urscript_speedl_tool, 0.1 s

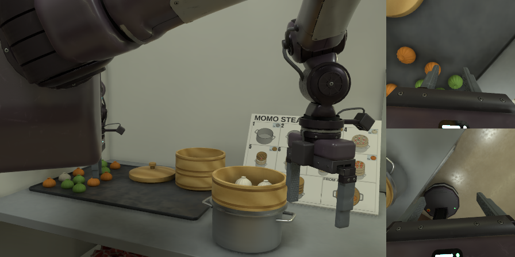R 211 218 574, 0 100 0, 38 0 -93, 110. L -325 333 1172, 3 100 0, 9 0 -100, 49. Base. Camera 400, 0 15 99, 100 -1 0

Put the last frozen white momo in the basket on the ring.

speedl(in_tool([0.000, 0.000, 0.000, 0.00, 0.00, 0.00]), a=5) # right
rq_move(0) # right
speedl(in_tool([-0.191, -0.137, -0.004, -0.01, -0.09, 0.16]), a=5) # left
rq_move(141) # left
set_base([0.000, 0.000, 0.00])
